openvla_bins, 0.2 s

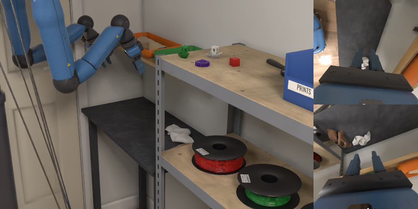R -71 -153 1896, 33 74 58, -39 -46 80, 36. L -246 -202 2172, 37 77 53, 78 -56 28, 23. Base. Camera 899, 0 -93 -36

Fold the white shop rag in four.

127 138 134 115 107 120 97 128 128 128 128 128 128 62 128 128 128
